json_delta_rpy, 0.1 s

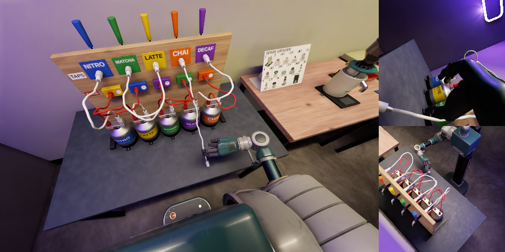R 326 -181 144, 45 58 -68, -23 81 54, 56, tips 15 11 124, 24 82 125, 6 82 125, -10 40 66, -22 39 60. Base. Head -16 56. Camera 119 -24 720, 54 -15 -83, -28 -96 0

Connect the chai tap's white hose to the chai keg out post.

{"arm": {"position": {"x": -11.1, "y": -4.7, "z": -19.8}, "rotation": {"roll": -2.2, "pitch": -2.0, "yaw": 1.7}}}
